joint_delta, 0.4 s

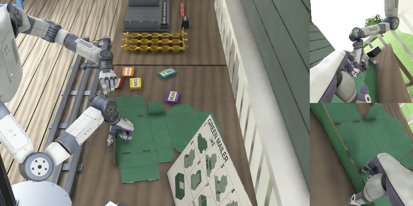R joints 30 23 -45 101 32 -81 12, 496 -73 26, -18 -12 -98, 80 57 -22, 46, tips 15 1 126, 14 81 129, 6 44 69, -10 41 61, -21 40 55. L joints 23 55 -48 96 144 -51 -101, 439 135 96, 8 -69 -72, -7 72 -69, 28, tips 16 -17 107, 16 -77 108, 6 -43 74, -10 -41 66, -21 -39 59. Torso joints 689. Base. Camera 594 -1327 1135, 3 80 -59, 100 -5 -1

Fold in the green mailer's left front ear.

R501494492476502495495503t500500500i501510498m500500500r500500500l500501499 L469452522430483450463501t500500500i500501500m500500500r500500499l500500500 B500500500
